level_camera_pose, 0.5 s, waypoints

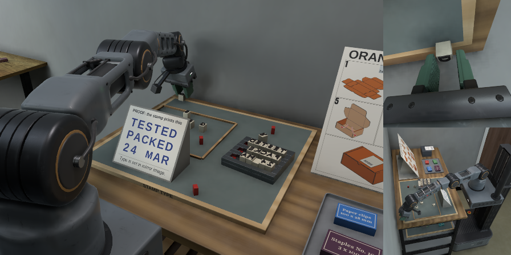R -25 429 1054, 21 92 34, -85 0 53, 29. Base. Camera 469, 0 47 88, 100 0 0
R494607514521592534415500553029 B500500500

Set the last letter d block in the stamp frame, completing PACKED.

R494606514521592534415500553013
